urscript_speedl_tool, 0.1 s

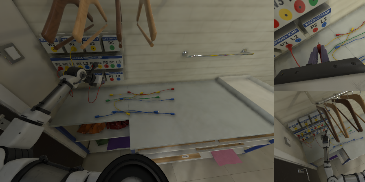R -253 395 545, 19 71 68, 96 0 -27, 12. Base. Camera 605, 0 67 75, 100 0 0

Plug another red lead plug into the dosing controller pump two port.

speedl(in_tool([0.089, -0.209, -0.107, 0.73, 0.01, -0.73]), a=5)
rq_move(238)
set_base([0.000, 0.000, 0.00])
